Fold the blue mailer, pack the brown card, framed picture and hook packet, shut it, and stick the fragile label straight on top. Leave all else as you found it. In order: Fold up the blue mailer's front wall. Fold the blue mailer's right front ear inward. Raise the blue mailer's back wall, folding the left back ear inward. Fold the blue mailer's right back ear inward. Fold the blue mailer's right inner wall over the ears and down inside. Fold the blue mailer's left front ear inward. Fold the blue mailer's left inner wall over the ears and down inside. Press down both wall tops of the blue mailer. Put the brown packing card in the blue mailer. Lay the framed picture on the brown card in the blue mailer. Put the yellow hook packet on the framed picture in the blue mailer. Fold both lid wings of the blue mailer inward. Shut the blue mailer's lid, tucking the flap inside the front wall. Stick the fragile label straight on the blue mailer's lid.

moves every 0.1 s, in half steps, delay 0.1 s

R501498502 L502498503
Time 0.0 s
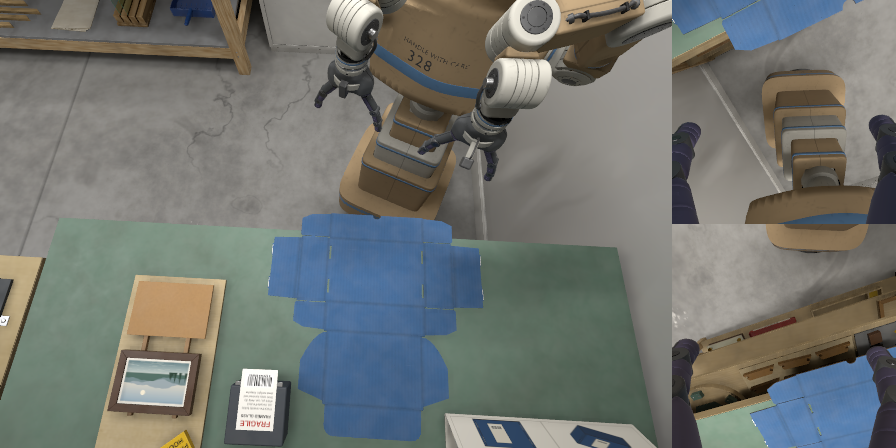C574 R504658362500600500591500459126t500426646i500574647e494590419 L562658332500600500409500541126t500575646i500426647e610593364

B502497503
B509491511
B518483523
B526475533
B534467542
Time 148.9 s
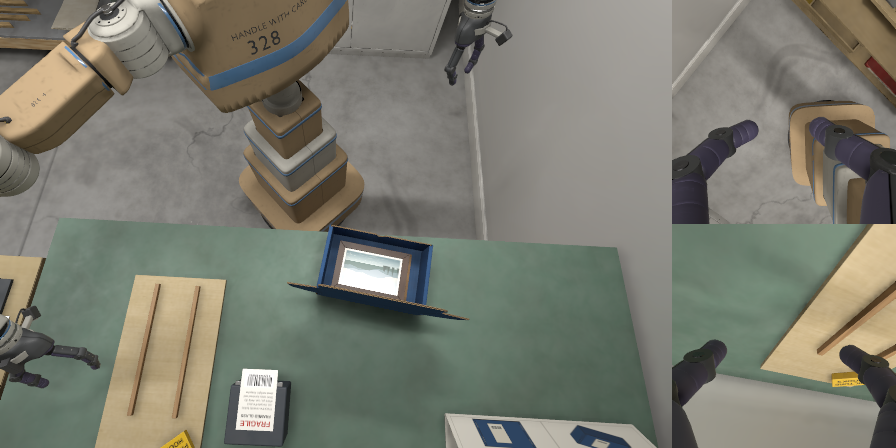C574 R360686224517587453594500534088t500447646i500552647e364616309 L574666398512598482426497433039t500528646i500472646e577586461

B518478548
B522473559
B522472560
B520474555
B516479544
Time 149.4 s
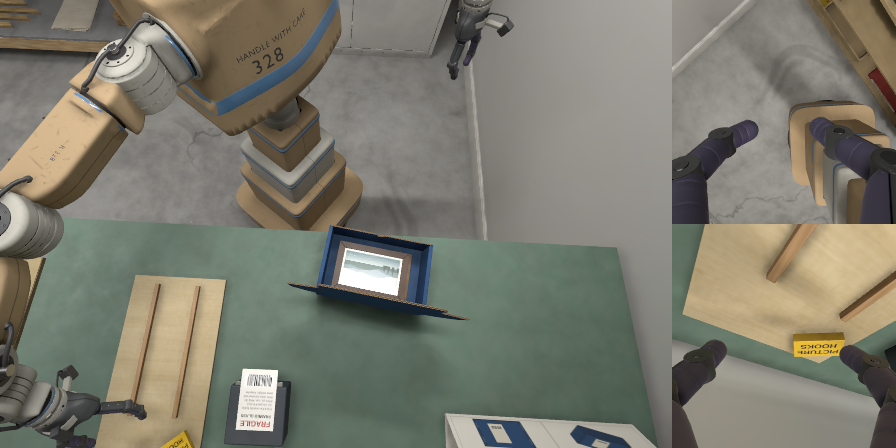C574 R393687196525587457587499549088t500447646i500552647e383616281 L575666403514598485438497421039t500528646i500472646e567586467

B509488526
hold
hold
hold
hold
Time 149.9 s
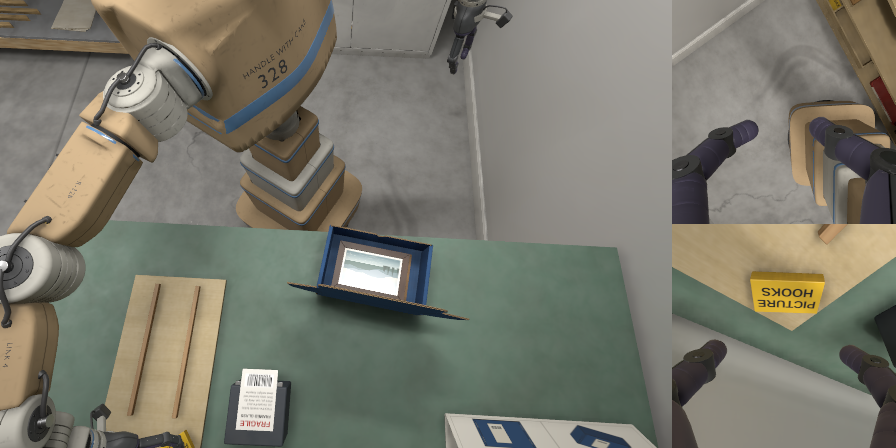C574 R411686185529587459582500557088t500447646i500552647e392615268 L574666408516598486445497416039t500528646i500472646e561586470

hold
hold
hold
hold
hold
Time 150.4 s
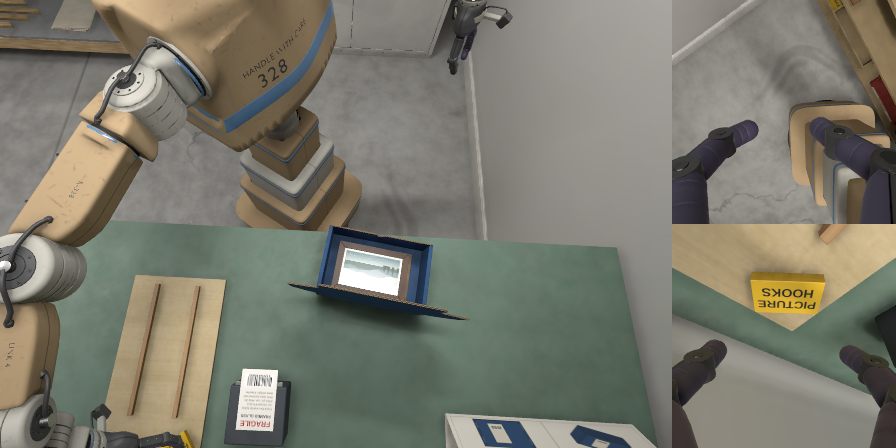C574 R411687185528587459583500556088t500447646i500552647e393616268 L574666407516598486445497417039t500528646i500472646e561586469

hold
R503526498
R507554496498498501500
R503564498
R501556502
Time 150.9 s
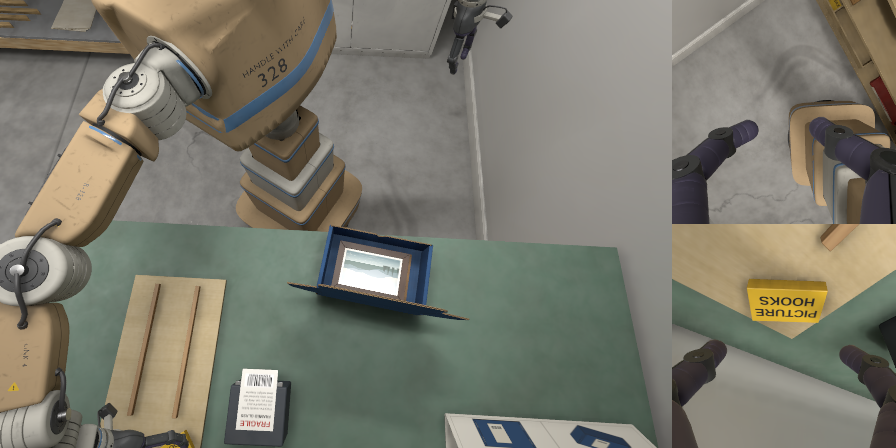C574 R411692184528587459582500557088t500447646i500552647e395618268 L574666407516598486445497417039t500528646i500472646e561586469

R499548503
R500540504
R500524504
hold
R498502504
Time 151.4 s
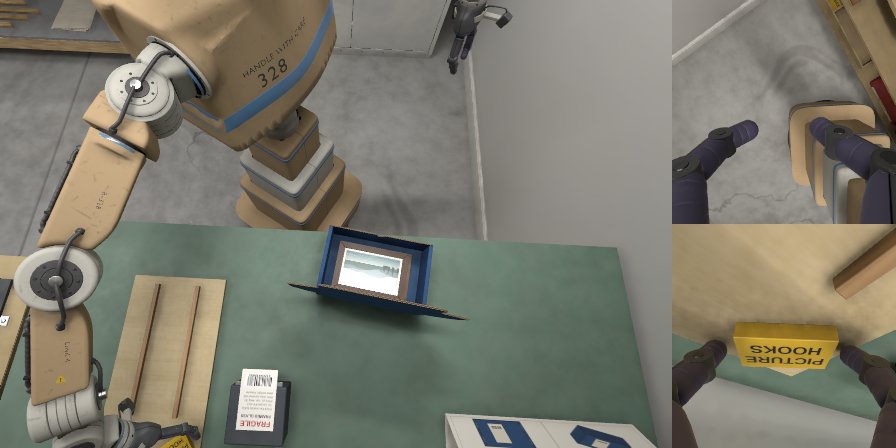C574 R412704184529586459582500557088t500447646i500552646e397623267 L574666408516598486445497417039t500528646i500472646e561586469

hold
Rt500507500i500495500
hold
Rt500506500
Ri500494500
hold
Ri500494500
Rt500502500i500494501
Rt500508500i500486500
Rt500514499i500477499
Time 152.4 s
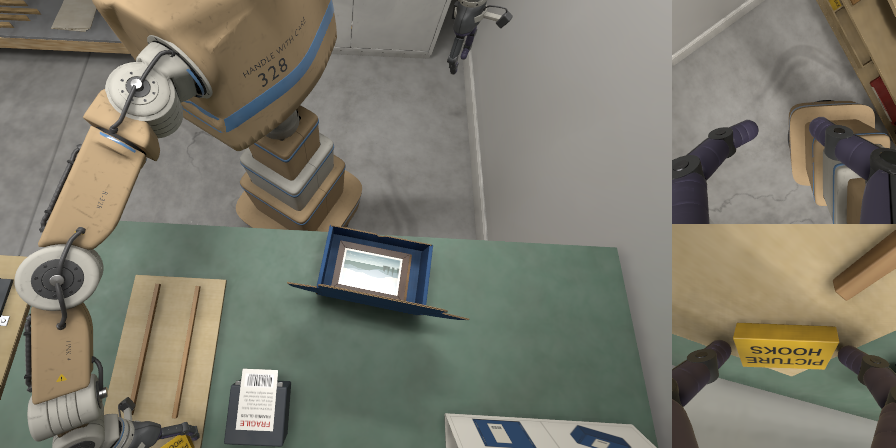C574 R412704184529586459582500557083t500451646i500550646e397624267 L574666408516598486445497417039t500528646i500472646e561585469

Rt500514500i500476499
Rt500513499i500480498
Rt500516498i500480497
Ri500480497
Rt500516498i500479497
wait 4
R499496503
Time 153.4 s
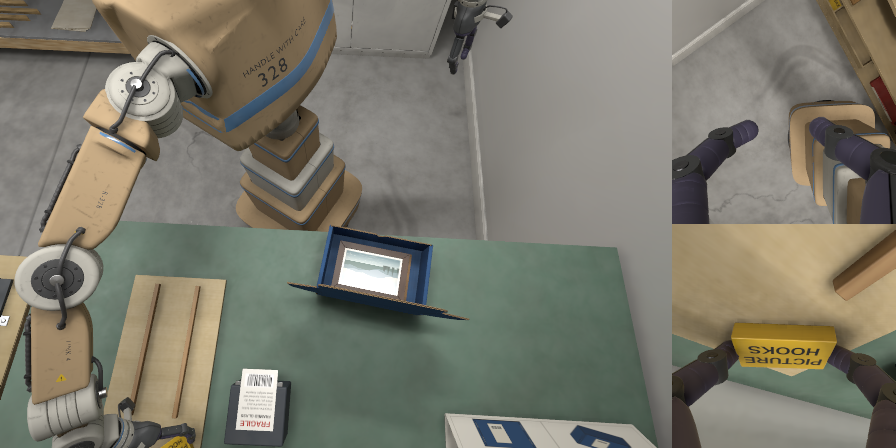C574 R412704184529586459582500557065t500459646i500540646e397624267 L574666408516598486445497417039t500528646i500472646e561585469

R499468503
R499432503
R502408508
R512406516500498500500
R542424535502490499500
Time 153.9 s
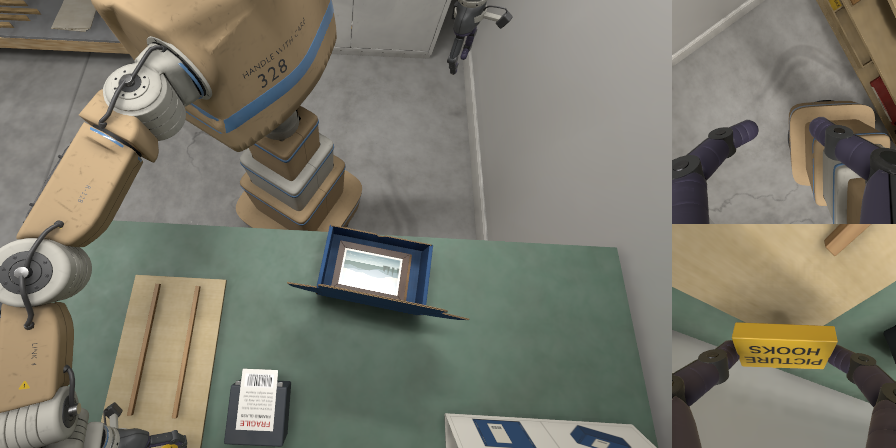C574 R412691184529586458582500557064t500459646i500540646e394618268 L574666407516598486445497417039t500528646i500472646e561586469

R569450554502484499500
R587468567501480502500
R595480574500478500500
R599486576502476499500
R595490574502476499500
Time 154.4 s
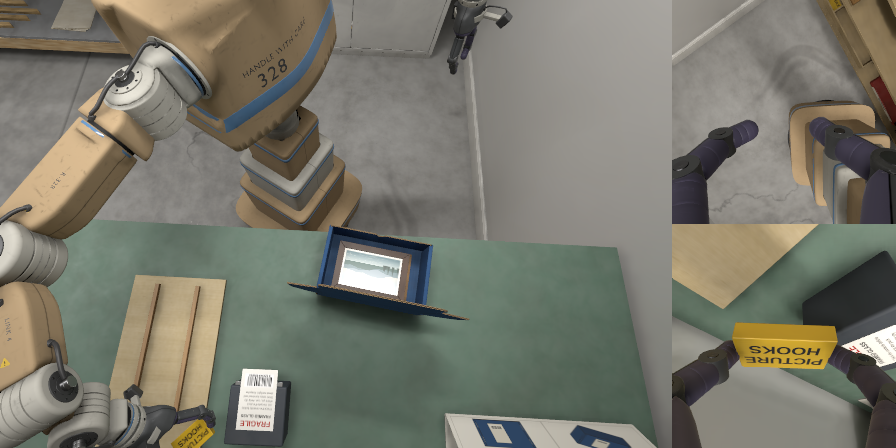C574 R432681198534586463573501569064t500459646i500540646e385615272 L574666407516598486445497417039t500528646i500472646e561586469

R597490573502476499500
R598490574502478499500
R590488570502480499500
R582490563502480499500
R562492549500484500500
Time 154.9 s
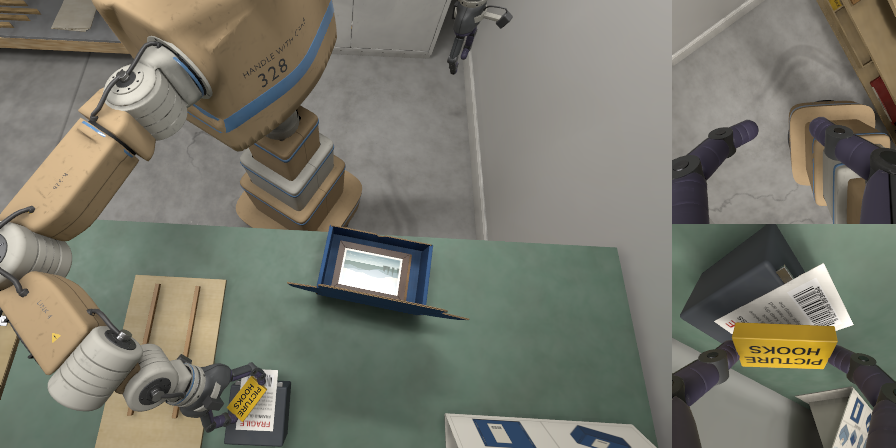C574 R457679216540587471558500581064t500459646i500540646e387615271 L574666407516598486445497417039t500528646i500472646e561585469

R544492534500488500500
R531492525501492497500
R528494523501494497500
R516496516
R507496508500498500500
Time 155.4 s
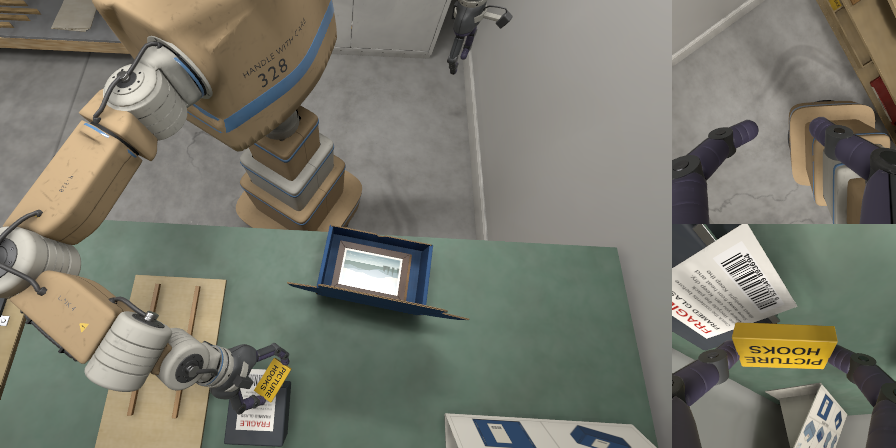C574 R468679223543586474551500586064t500459646i500540646e391614269 L574666407516598486445497417039t500528646i500472646e561585469

hold
hold
R498496504
hold
B500501498
B501504492
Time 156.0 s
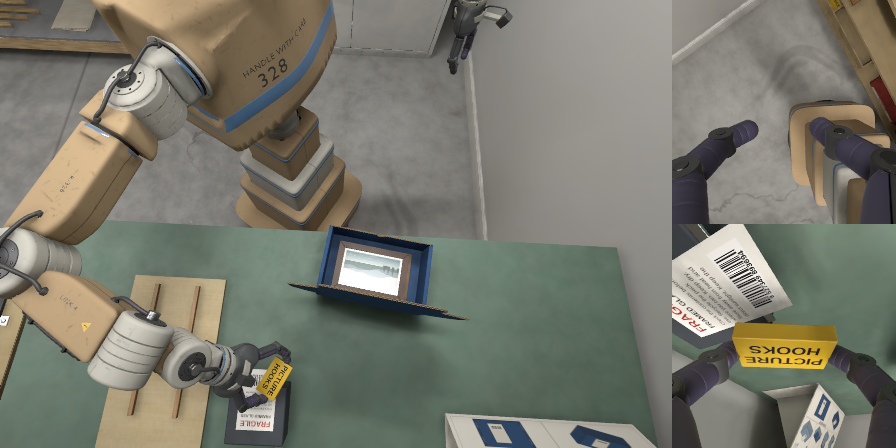C574 R468679223543586475551500586064t500459646i500540646e391614269 L574666407516598486445497417039t500528646i500472646e561585469

B503509484
B505514475
B507519467
B508524458
B510528451
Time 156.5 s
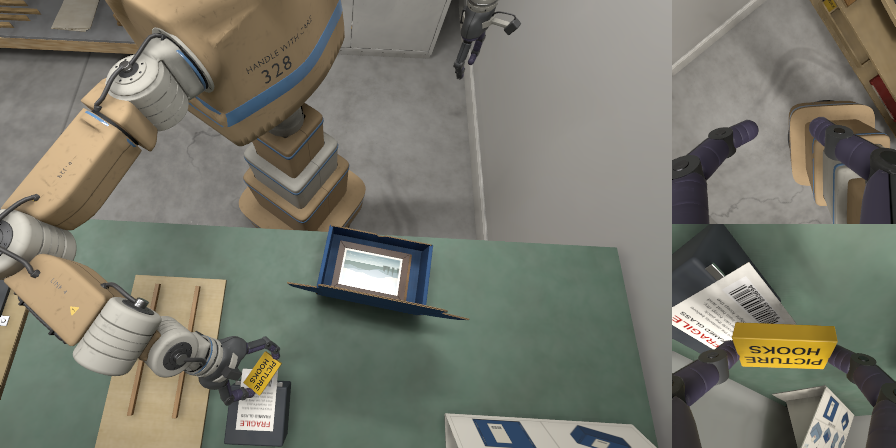C574 R460679226541587472557500582064t500459646i500540646e387614277 L579666402515598485439497421039t500528646i500472646e571586465

B511531444
B513535436
B514538432
B516541425
B517542423
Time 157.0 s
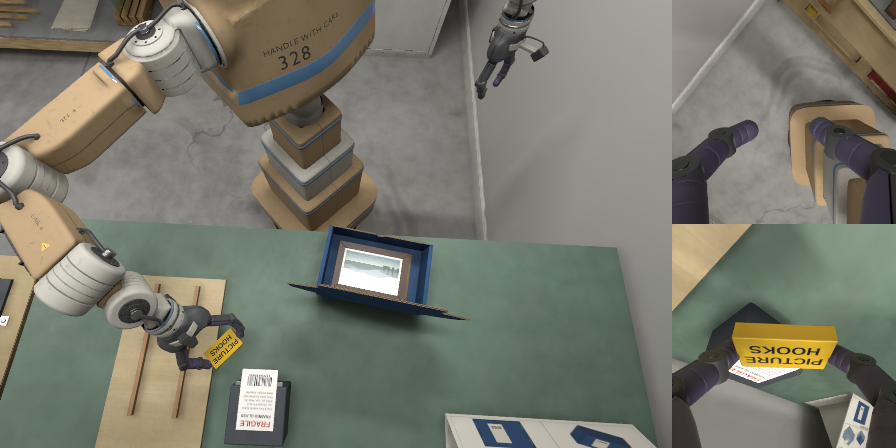C574 R439679239534586463573500568064t500459646i500540646e378614304 L592666386511598482424497435039t500528646i500472646e597586449

B518545419
B518547417
B519548414
B519547414
B519547414
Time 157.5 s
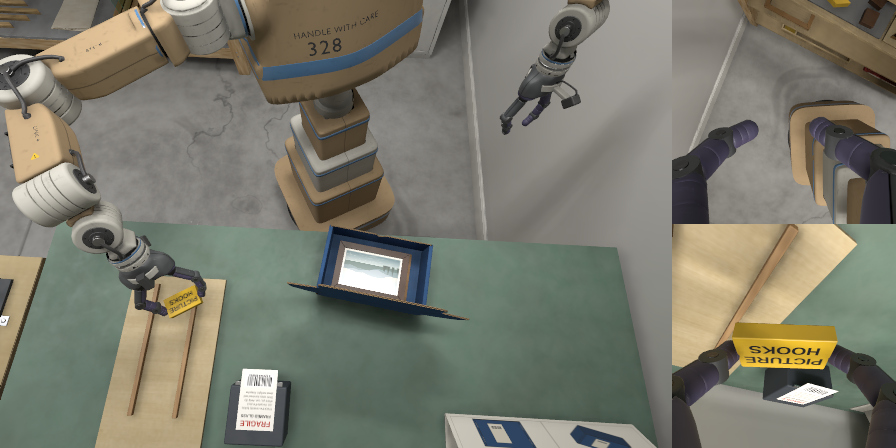C574 R415679263522586455590500544064t500459646i500540646e375614343 L604666359505598480408497460039t500528646i500472646e627586418

B518546416
B517545417
B516543423
B516542426
B515539430
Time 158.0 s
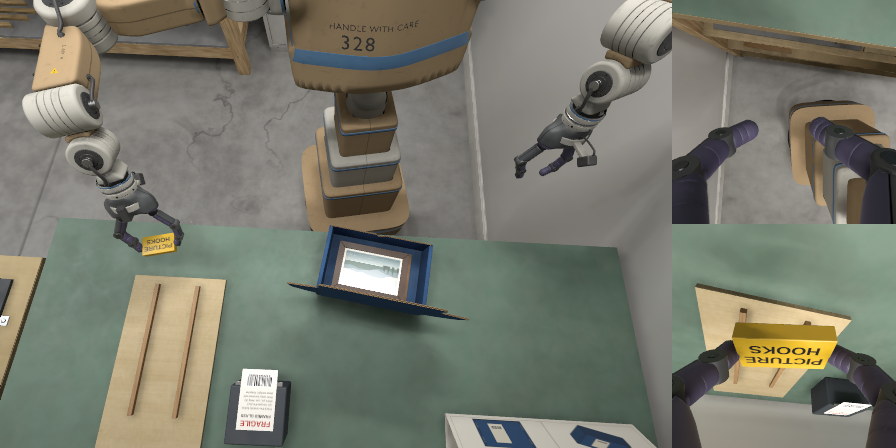C574 R398679294508586450599500515064t500459646i500540646e384614382 L608666329499598479401497490039t500528646i500472646e647585378

B514535436
B512531444
B510528449
B508523458
B507519465
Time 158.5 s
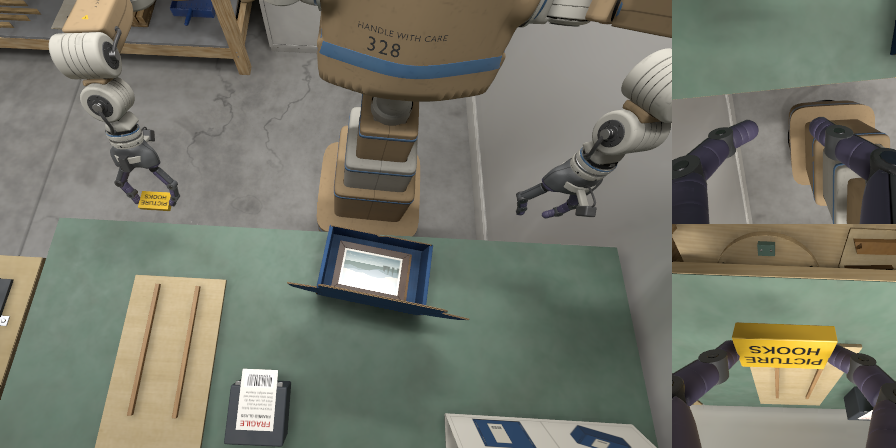C574 R392679319497586450600500493064t500459646i500540646e398614409 L604666306494598480401497512039t500528646i500472646e653585346

B505514475
B503510483
hold
hold
hold
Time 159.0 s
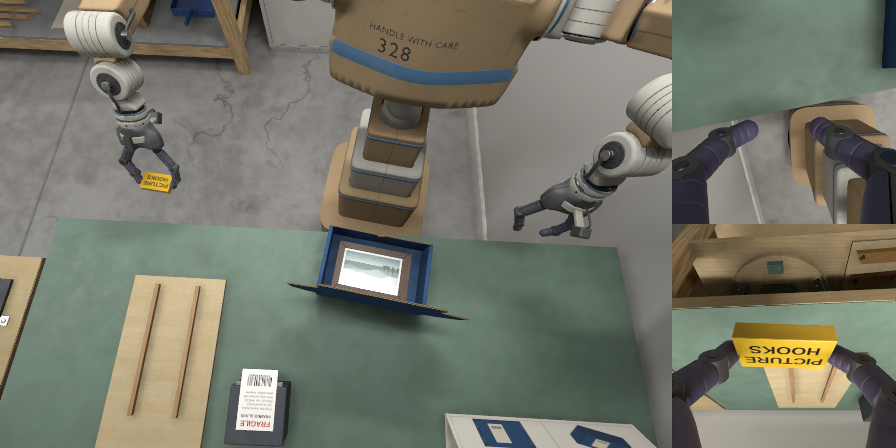C574 R391678329492586450599500485064t500459646i500540646e405614418 L602666298493598480402497520039t500528646i500472646e654585334

hold
hold
hold
hold
hold
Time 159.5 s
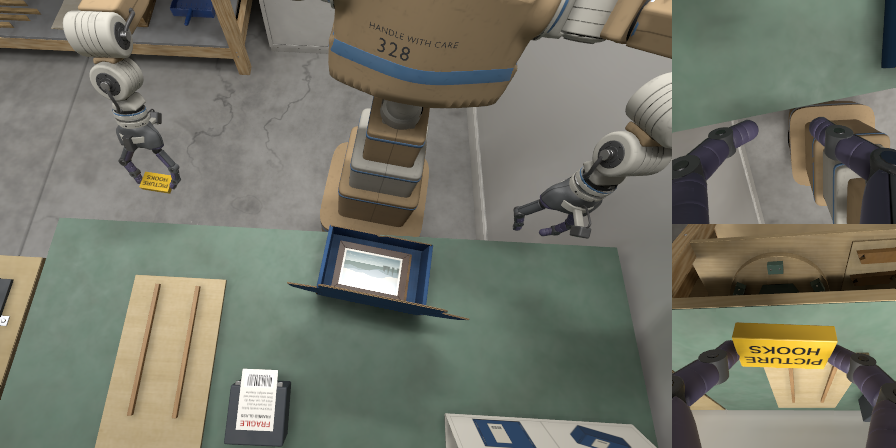C574 R391679329492587450599500485064t500459646i500540646e405614417 L602666299493598480402497520039t500528646i500472646e654585334

R528496493500496500500
R559498481500492500500
R589498470500486500500
R607498464500484500500
R618498460500482500500
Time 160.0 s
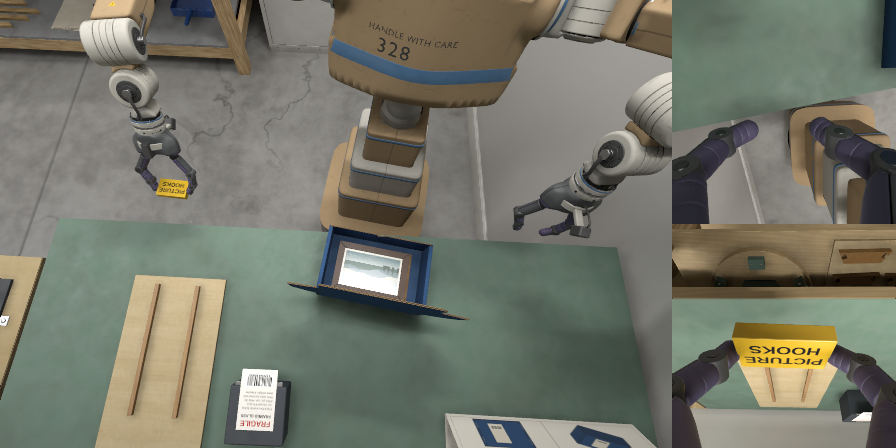C574 R404679324496587450600500492064t500459646i500540646e405614414 L602666299493598480402497520039t500528646i500472646e654585334

R624500459500480500500
R624500459500480500500
R626500458499480498500e520492416
R623500460499480498500e527488412
R624498459500480500500
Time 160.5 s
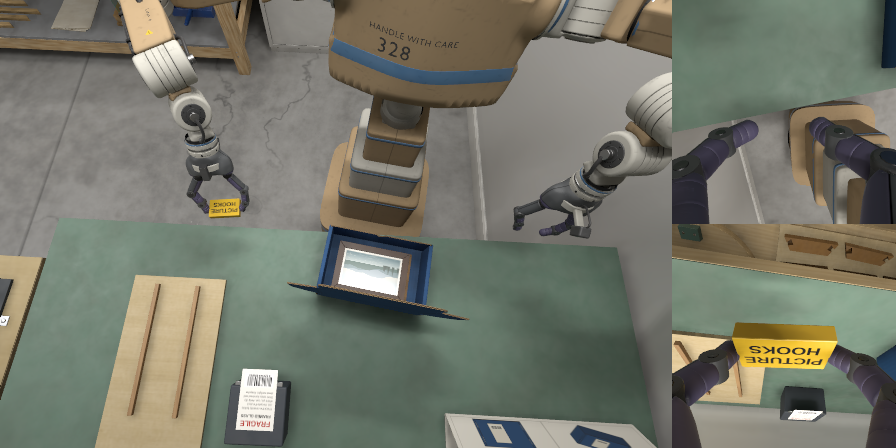C574 R436680312504587450600500509064t500459646i500540646e408613397 L601666299493598480402497520039t500528646i500472646e654585334

R620500459500482500500
R620500459499482498500
R616502464500484500500
R617500463500484500500
R614500465499486498500e569496420
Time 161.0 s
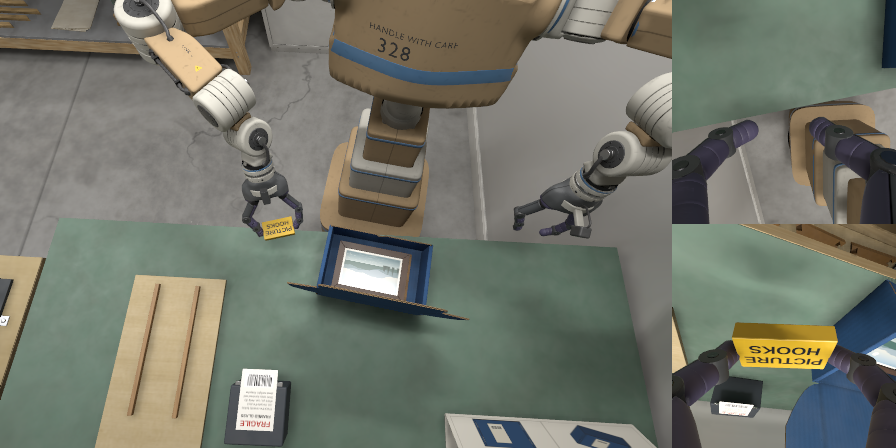C574 R468681301512587452597501524064t500459646i500540646e419612373 L602666299493598480402497520039t500528646i500472646e654585334

R612502466499486498500
R609502468498488501500
R609504468498488501500
R609504468499488498500
R606506467499488498500
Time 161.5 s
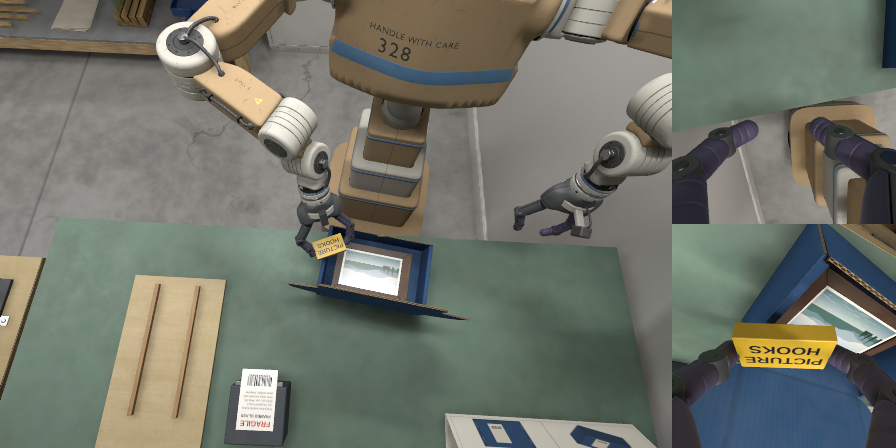C574 R497682291517587454593500536064t500459646i500540646e439612354 L602666299493598480402497520039t500528646i500472646e654585334

R594514470498492501500
R581524475498494501500
R564536478
R546546484e551528488
R524552490e532530495
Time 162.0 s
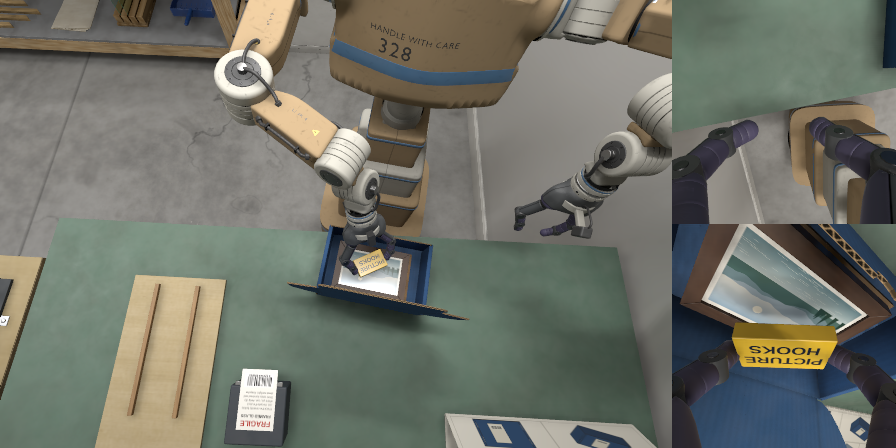C574 R520689283520587455591500541064t500459646i500540646e460616345 L602666299493598480402497520039t500528646i500472646e654585334

R508554498e518532499
R498544501499500498500
R495530503
R495516503
hold
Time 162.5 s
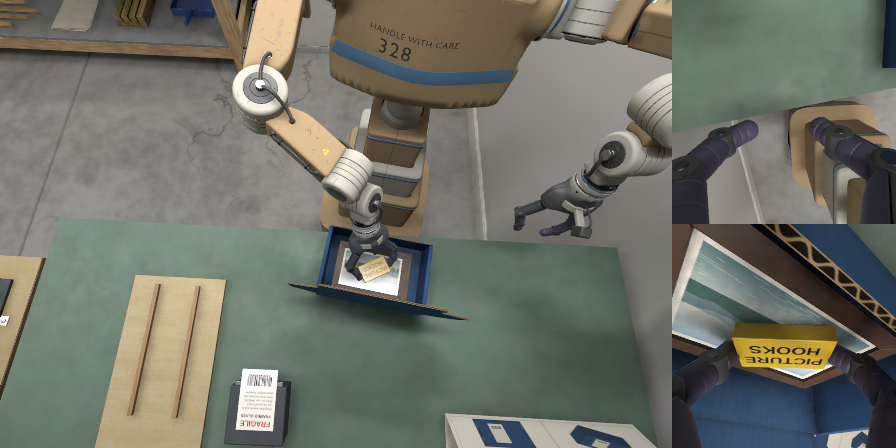C574 R522701282521587455591500541064t500459646i500540646e465623344 L602666299493598480402497520039t500528646i500472646e654585334

hold
Rt500507500i500489499
Rt500501500i500500501
Rt500498500i500502500
Rt500496500i500504500
Rt500492500i500509500
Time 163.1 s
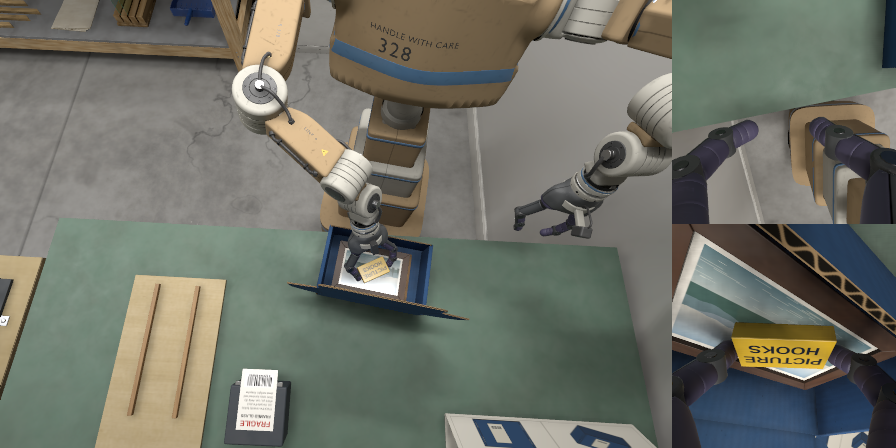C574 R522701282521587455591500541068t500457646i500541646e465623344 L602666299493598480402497520039t500528646i500472646e654585334

Rt500491500i500511500
Rt500494500i500512500
Rt500499500i500510500
Ri500507500
hold
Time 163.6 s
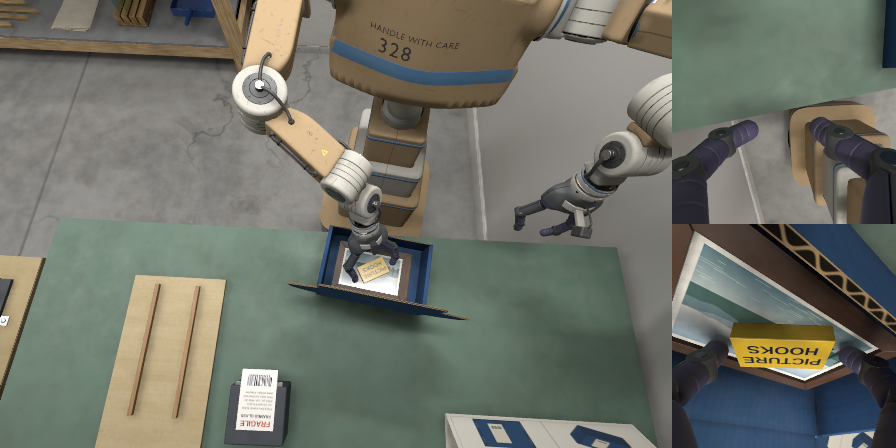C574 R522701282521587455591500541086t500449646i500552646e465623344 L602666299493598480402497520039t500528646i500472646e654585334

hold
Ri500501500
R498488504t500504500i500496501
R498470504t500508500i500489501
R498448504t500511500i500482500
R499436505t500512499i500480499
R499434505t500493500i500505500
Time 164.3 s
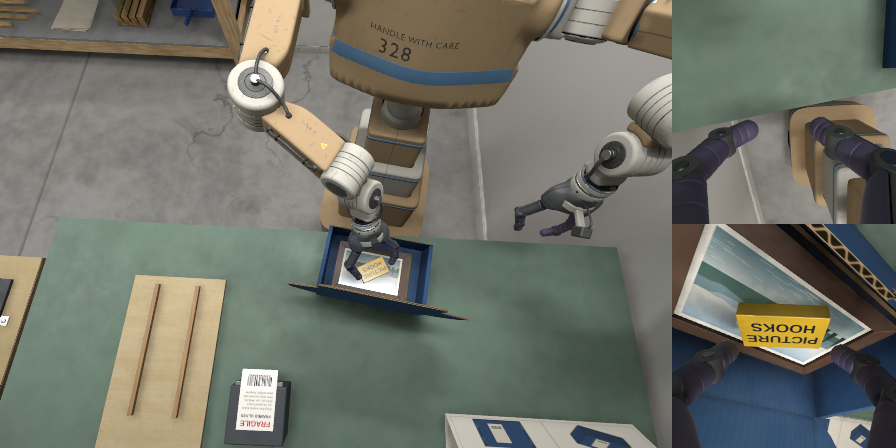C574 R522694282521587455591500541066t500458646i500541647e464620344 L602666299493598480402497520039t500528646i500472646e654585334

R498444504
R498462504
R499480503t500496500
hold
hold
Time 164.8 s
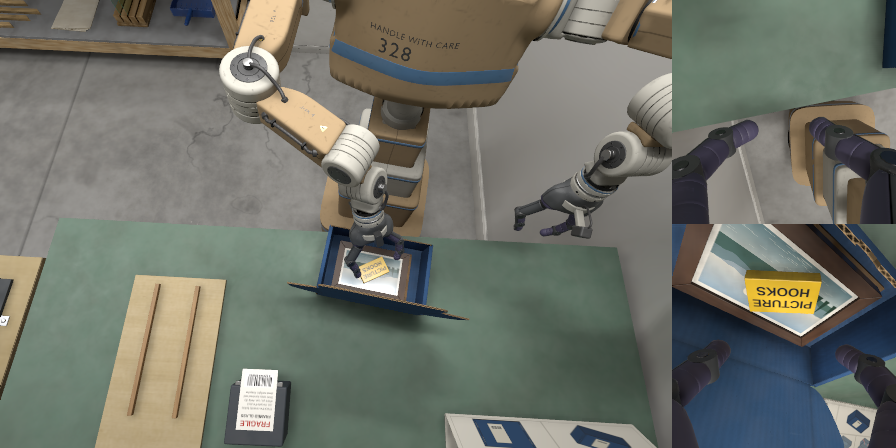C574 R522684282521587455591500541083t500450646i500549647e463614344 L602666299493598480402497520039t500528646i500472646e654585334

hold
hold
R498498504
R493498504
hold
R495498503
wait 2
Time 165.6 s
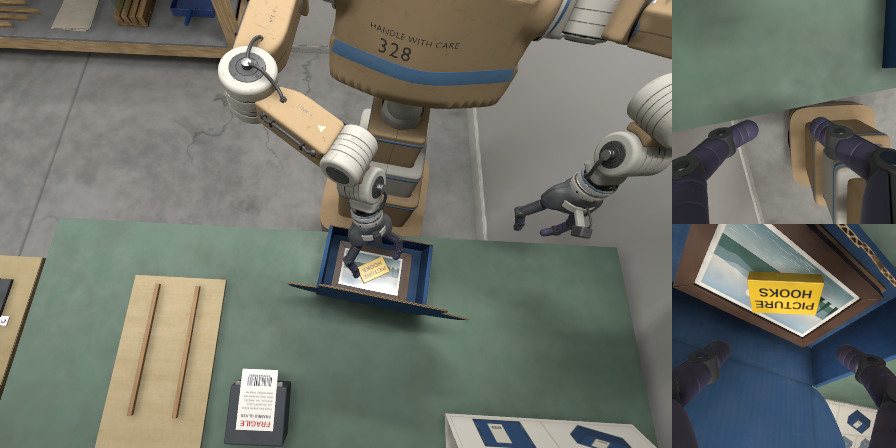C574 R521684282521587455591500541083t500450646i500549647e463614344 L602666299493598480402497520039t500528646i500472646e654585334

hold
R476478503497492502500t500514500i500489500 L486488480506476510500t500498500i500503500
R452456501493482504500 L474480460512452521500t500491498i500515496
R431436497491472505500i500489500 L467478452517442525500t500497500i500505499
R419424497492466507500t500511500i500488500 L466478450517440525500t500488497i500517495
R410414498491464508500t500511500i500488500 L469478451515440526500t500499500i500501500
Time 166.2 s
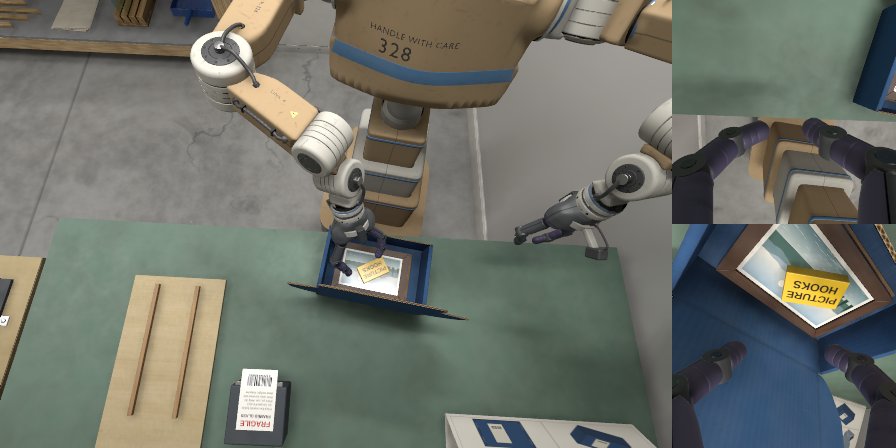C574 R511675282524585454584505554059t500463646i500539647e454609347 L597663290485598487402483487025t500522645i500481645e651586332

R407410497491462508500t500512500i500488500e434448542 L469478451515440526500t500502501i500495502
R410416498491464508500t500506500i500494500 L470478453515442526500
R416422496490466506500t500504500i500494500 L469478451515442526500
R436440498493474504500t500503499i500494498 L469478451514442524500
R453454500495482503500t500507498i500489497 L469478451515440526500
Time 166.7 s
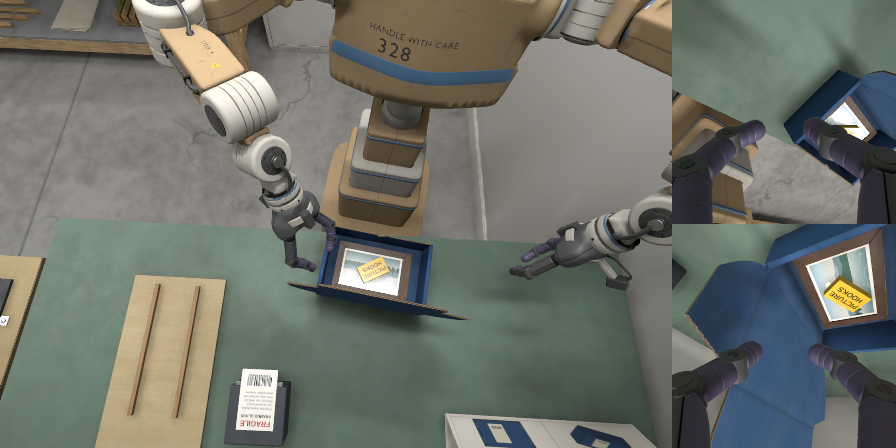C574 R488654281533583455562516577034t500476646i500526647e437598358 L588658277469594489430469436029t500523646i500477646e646589327

R467466499498486504500t500501500i500498500 L470480453515440526500
R474474499498490504500t500498501 L470478453514440527500
R485482502498494501500 L470478453514440527500
Rt500498500 L471480455514442524500
Ri500501500 L475482462512450521500
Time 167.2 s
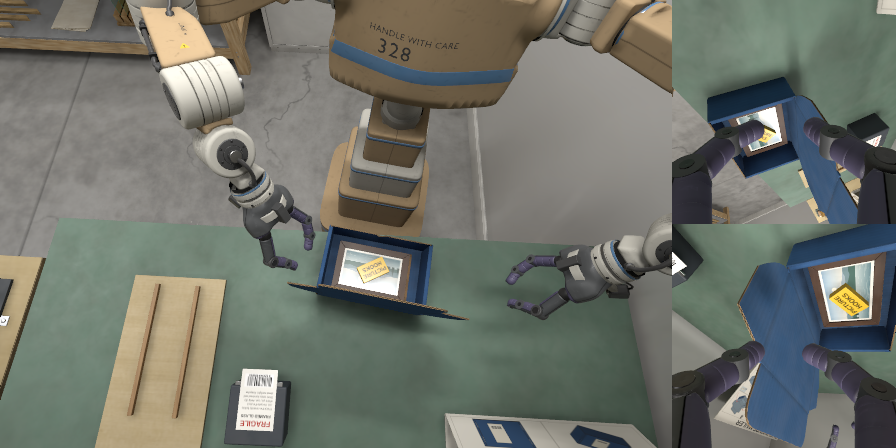C574 R481648280536583457554519582029t500476646i500522647e435594361 L579653263455588482481471406030t500523646i500477646e640593323

L477484469510458517500
L480486475509464515500
L484488477508470514500
L490490487503480510500
hold
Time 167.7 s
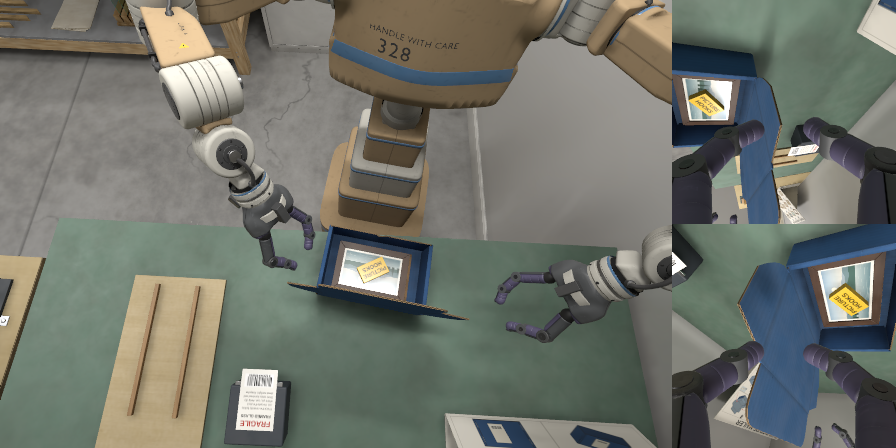C574 R481648280536583457554519582030t500476646i500523647e435594361 L574650255451583474518481403030t500523646i500477646e635596321

hold
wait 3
L499498505
hold
L499496505
hold
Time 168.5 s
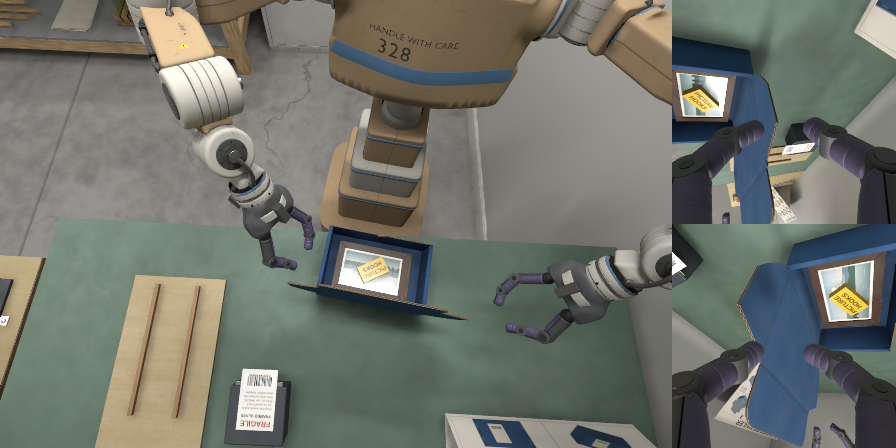C574 R481648280536583457554519582030t500476646i500523647e435594361 L573649255451583473520481404030t500523646i500477646e636596321

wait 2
B495493501
B489482502
B485475503
B486477503
B491486502
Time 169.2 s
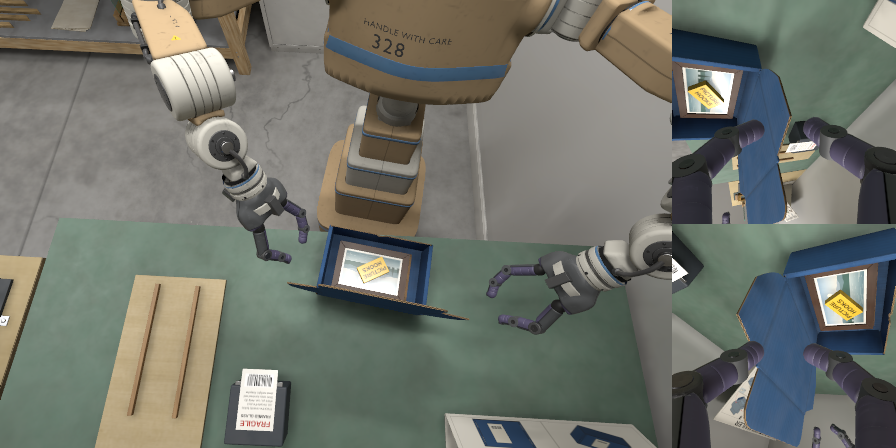C574 R477648285536583457554519582030t500476646i500523647e429594366 L569649260450583473520481404030t500523646i500477646e631596326

hold
hold
hold
hold
hold
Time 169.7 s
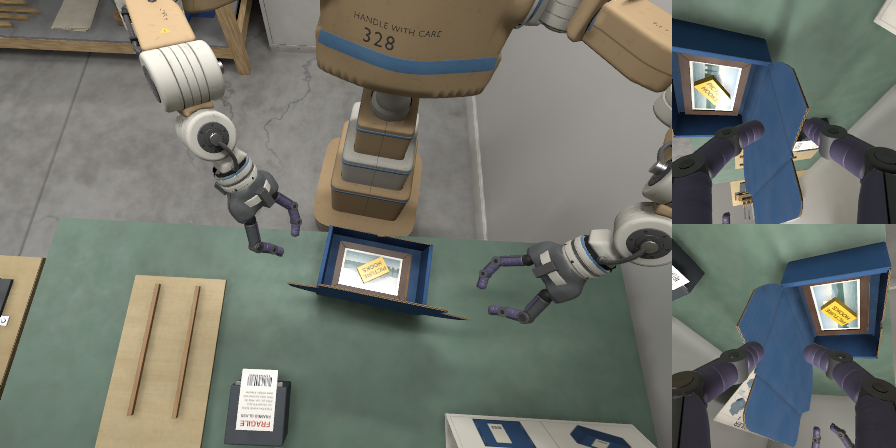C574 R475648287536583458553519582030t500476646i500523647e427594367 L567650262451583473521481404030t500523646i500477646e628596329

hold
hold
hold
hold
hold
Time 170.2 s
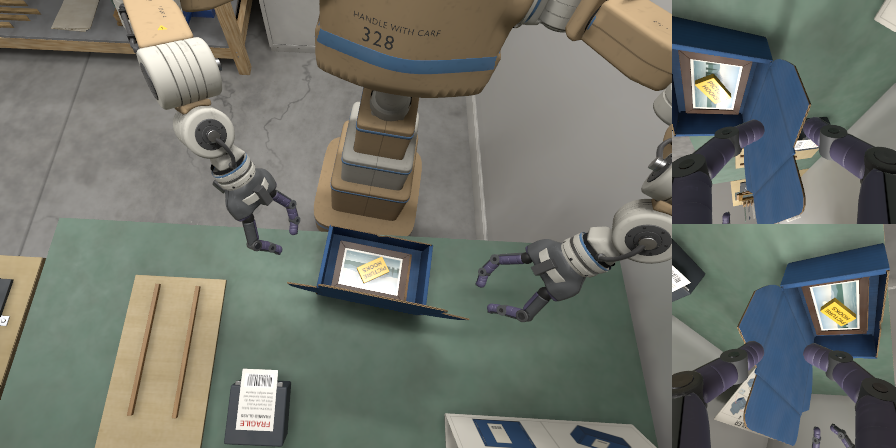C574 R474648287536583457554519582030t500476646i500523647e427594368 L566649263451583473521481404030t500523646i500477646e628596330

R496504474 L486510476500502500500
R494514443500502500500 L473524451
R496528428 L468540454500502500500
R502532436 L469546475
R514536457 L472546491
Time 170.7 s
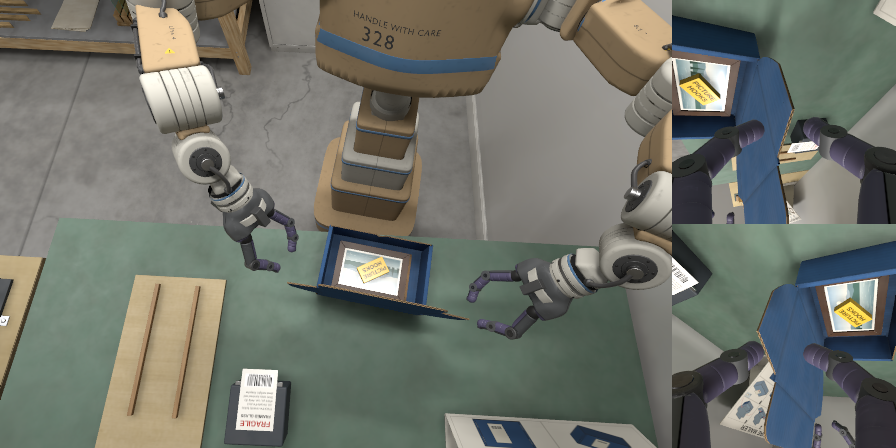C574 R473651278537583458554518582030t500476646i500523647e435595362 L562654255450583474519481404030t500523646i500477646e616598326

R522540478 L477538497
R522542487 L485524502
R517538490 L495508503
R511522496
R503504501
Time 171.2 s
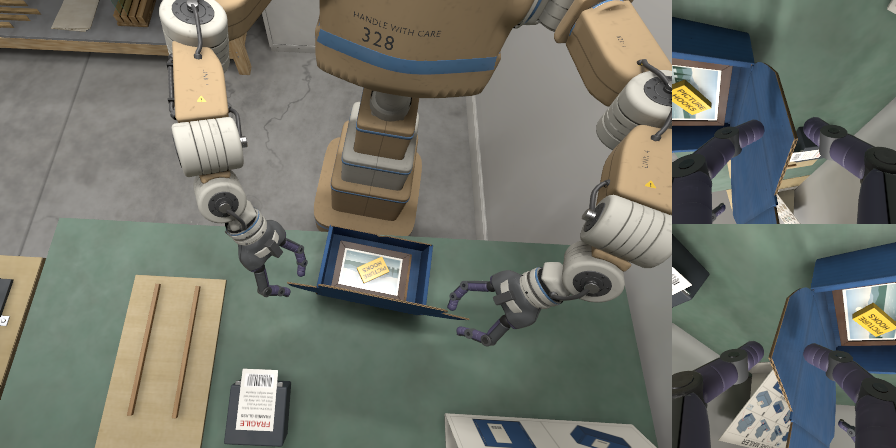C574 R478662269536583458554518582030t500476646i500523647e445601355 L557663253450583474519481404030t500523646i500477646e610603325

hold
hold
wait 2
L501498509
R501498509
hold
